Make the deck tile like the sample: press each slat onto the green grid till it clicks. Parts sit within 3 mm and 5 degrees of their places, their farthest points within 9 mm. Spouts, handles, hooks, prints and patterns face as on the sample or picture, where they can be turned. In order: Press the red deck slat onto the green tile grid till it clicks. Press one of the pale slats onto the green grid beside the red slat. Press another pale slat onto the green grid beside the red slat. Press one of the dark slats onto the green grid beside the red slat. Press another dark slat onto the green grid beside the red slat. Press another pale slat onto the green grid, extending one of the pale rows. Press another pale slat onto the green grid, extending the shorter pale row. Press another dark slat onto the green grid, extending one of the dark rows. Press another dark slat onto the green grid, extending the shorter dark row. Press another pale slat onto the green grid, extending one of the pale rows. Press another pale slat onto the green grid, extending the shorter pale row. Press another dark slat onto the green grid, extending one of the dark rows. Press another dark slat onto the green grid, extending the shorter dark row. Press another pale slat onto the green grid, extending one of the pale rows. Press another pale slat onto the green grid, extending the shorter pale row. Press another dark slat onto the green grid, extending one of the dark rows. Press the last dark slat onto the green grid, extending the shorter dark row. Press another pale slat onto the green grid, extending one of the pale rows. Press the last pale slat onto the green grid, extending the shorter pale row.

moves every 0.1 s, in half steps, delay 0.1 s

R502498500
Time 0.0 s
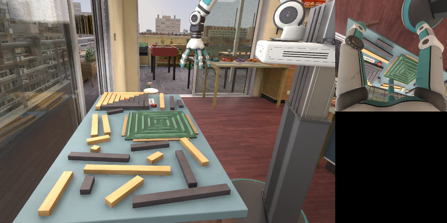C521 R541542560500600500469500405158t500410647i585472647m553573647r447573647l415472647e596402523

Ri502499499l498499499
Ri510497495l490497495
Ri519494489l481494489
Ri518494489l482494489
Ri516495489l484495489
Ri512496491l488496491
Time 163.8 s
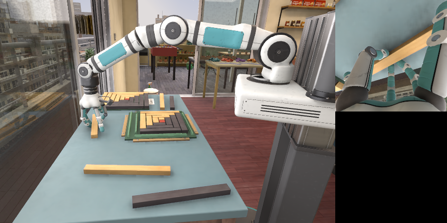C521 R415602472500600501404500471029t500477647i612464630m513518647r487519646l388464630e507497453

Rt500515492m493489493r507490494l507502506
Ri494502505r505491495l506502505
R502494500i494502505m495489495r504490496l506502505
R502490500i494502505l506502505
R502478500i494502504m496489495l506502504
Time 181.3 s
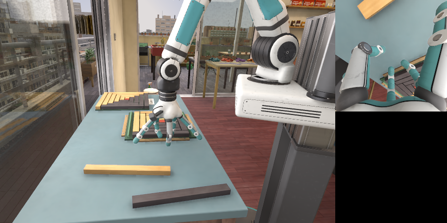C521 R501589414501600501486499599053t500466647i612464630m520528647r480528647l387463629e547436426

R522500406498496500500
R522498406498496500500
R521498408
R519498408498496500500
R519500408
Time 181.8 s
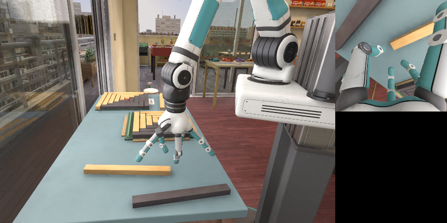C521 R507589386501600501482499598052t500466647i612464630m520527647r480528647l387463629e550438411

R519500408498498500500
R521502410500498500500
R518508424500496500500
R513514446
R509518469
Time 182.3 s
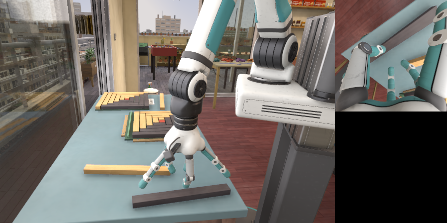C521 R512591365501600501480499598052t500466647i612464630m520527647r480528647l387463629e552441400

R504520489
R502516498
R500512502
R500506502498500502500
hold
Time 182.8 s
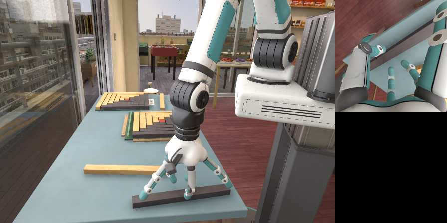C521 R512595362501600501480499598052t500466647i612464630m520527647r480528647l387463629e550444396

hold
R502514502t500503500m498497500r502497500
R504528503t500506500m496495500r504495500
R502530502t500509500m494492500r506492500
R502520500t500510500m493491500r506491500
